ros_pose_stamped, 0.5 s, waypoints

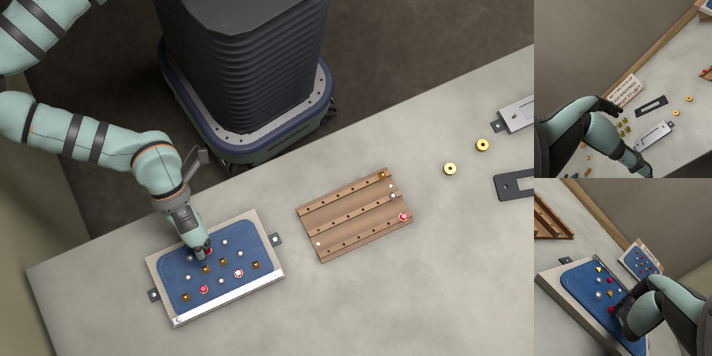R 484 -371 42, 24 -3 -97, 96 -13 24, 0, tips 18 37 67, 15 40 105, 5 37 63. L 494 264 295, 0 0 -100, -100 0 0, 81, tips 13 10 103, 18 -89 104, 3 -90 105. Base. Camera 702 -375 1265, -21 13 -97, 54 84 0
right_pose: {position: {x: 0.4844, y: -0.3706, z: 0.0418}, orientation: {x: 0.748, y: 0.653, z: 0.079, w: 0.092}}
right_gripper: {position: 0.0000}
right_thumb: {thumb_x: 0.0178, thumb_y: 0.0369, thumb_z: 0.0674}
right_index: {index_x: 0.0148, index_y: 0.0404, index_z: 0.1047}
right_middle: {middle_x: 0.0053, middle_y: 0.0366, middle_z: 0.0625}
left_pose: {position: {x: 0.4938, y: 0.2643, z: 0.2955}, orientation: {x: 0.707, y: -0.707, z: 0.000, w: 0.001}}
left_gripper: {position: 0.0806}
left_thumb: {thumb_x: 0.0127, thumb_y: 0.0103, thumb_z: 0.1033}
left_index: {index_x: 0.0178, index_y: -0.0890, index_z: 0.1043}
left_middle: {middle_x: 0.0035, middle_y: -0.0895, middle_z: 0.1053}
base: {forward: 0.0000, left: 0.0000, turn_left: 0.000}

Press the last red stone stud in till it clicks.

right_pose: {position: {x: 0.4832, y: -0.3712, z: 0.0235}, orientation: {x: 0.748, y: 0.653, z: 0.078, w: 0.092}}
right_thumb: {thumb_x: 0.0177, thumb_y: 0.0371, thumb_z: 0.0672}
right_index: {index_x: 0.0148, index_y: 0.0398, index_z: 0.1050}
right_middle: {middle_x: 0.0054, middle_y: 0.0366, middle_z: 0.0621}
left_pose: {position: {x: 0.4930, y: 0.2658, z: 0.2951}, orientation: {x: 0.707, y: -0.707, z: 0.000, w: 0.001}}
base: {forward: 0.0000, left: 0.0002, turn_left: 0.000}
